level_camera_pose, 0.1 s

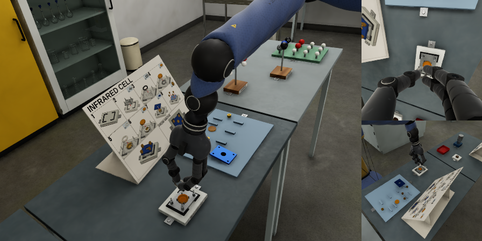R -58 590 567, -27 96 -1, 83 23 -51, 3, tips 0 -14 178, 15 12 179, -15 12 179. Camera 684, -6 57 82, 100 10 0
R486647392473596499583523449003t500500500i500500500m500500500

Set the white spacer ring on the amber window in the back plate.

R485652390492600500583507444000t500507497i500495498m500495498
